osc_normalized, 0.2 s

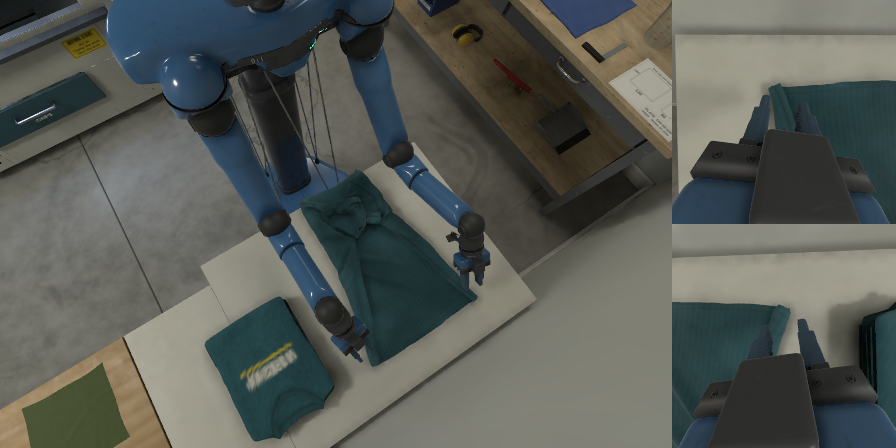R 752 -177 85, 63 13 -77, 21 -98 0, 36. L 758 223 86, 63 -14 -77, -21 -98 0, 36. Base. Camera 680 -230 1243, -26 16 -95, 52 85 0

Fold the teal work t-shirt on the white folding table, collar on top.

[0.012, 0.008, -0.008, 0.000, 0.000, -0.014, 0.23, 0.011, 0.000, -0.008, 0.000, -0.001, 0.014, 0.24, 0.000, 0.000, 0.000]
